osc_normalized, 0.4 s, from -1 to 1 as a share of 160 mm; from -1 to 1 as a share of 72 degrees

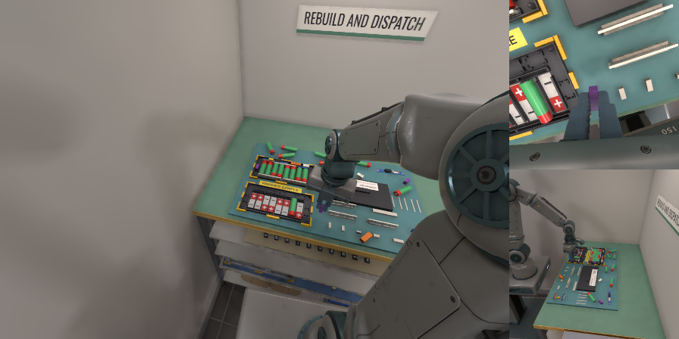R 390 35 70, 0 -1 -100, -32 -95 1, 9. Base. Camera 3 165 586, 69 13 -72, 18 -98 0

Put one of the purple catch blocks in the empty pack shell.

[0.030, 0.187, -0.073, 0.006, 0.003, 0.155, 0.88, 0.000, 0.000, 0.000]
